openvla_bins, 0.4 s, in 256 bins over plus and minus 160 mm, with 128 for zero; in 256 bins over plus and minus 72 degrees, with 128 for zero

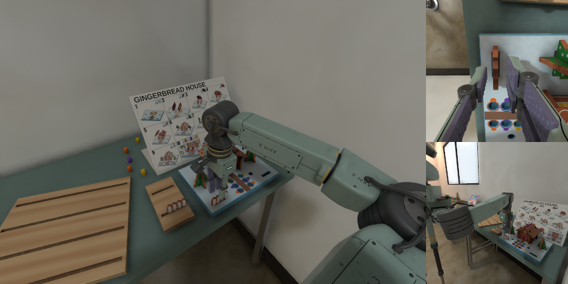R 17 145 598, -1 82 57, -57 -48 67, 25. Base. Camera 539, 0 -82 -57

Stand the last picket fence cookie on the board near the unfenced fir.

76 122 111 128 131 130 53 128 128 128
